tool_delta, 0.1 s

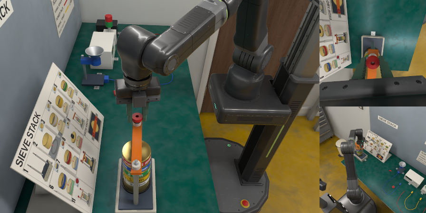R -29 537 534, 0 100 0, 98 0 19, 29. Base. Camera 1602, 4 68 73, 100 -6 0

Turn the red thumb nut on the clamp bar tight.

R499500500499499556471 B500500500
